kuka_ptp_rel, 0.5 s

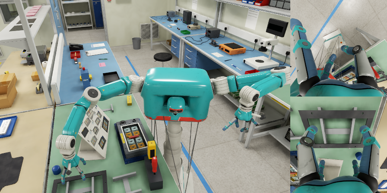R joints 87 63 -111 50 -59 71 -66, 556 -521 164, 0 -2 -100, -45 -89 1, 126, tips 0 -70 123, 70 0 123, 0 70 123, -70 0 123. L joints 109 99 -92 134 -66 86 74, 301 340 311, -1 0 -100, 94 34 -1, 22, tips 0 18 123, 95 0 110, 0 -18 124, -96 0 108. Torso joints 532. Base. Camera 1231 -51 1071, -84 -11 -53, -11 99 -3

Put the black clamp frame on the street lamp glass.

R: PTP_REL {A1 -2.65, A2 -1.03, A3 0.35, A4 -0.29, A5 -0.10, A6 -2.45, A7 0.09}
R: GRIP(125.7)
L: PTP_REL {A1 -0.08, A2 -0.21, A3 -0.01, A4 -0.19, A5 -0.06, A6 -0.05, A7 -0.01}
L: GRIP(22.4)
